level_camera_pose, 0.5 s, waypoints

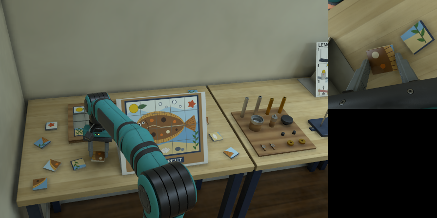R -193 965 938, -1 98 -18, -100 -1 1, 50. Base. Camera 1010, 4 61 79, 100 -7 0
R452741484499598482400499501050 B500500500

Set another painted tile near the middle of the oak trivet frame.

R450737507507599490423499436040
